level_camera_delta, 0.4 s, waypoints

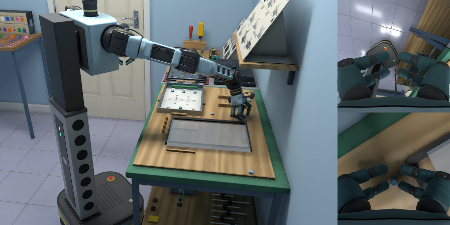R 386 755 1352, 33 91 -24, -60 0 -80, 17, tips 19 -17 108, 19 16 108, -19 17 108, -19 -17 108. L -263 664 1847, 0 100 0, 99 0 12, 15, tips 19 16 109, 19 -15 109, -19 -15 109, -19 16 109. Base. Camera 777, 1 47 88, 100 -2 0

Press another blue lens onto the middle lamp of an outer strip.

R499502500500500500501t500502501i500498501m500498502r500502502 L500500500500500500501t500500500i500500500m500500500r500500500 B500500500
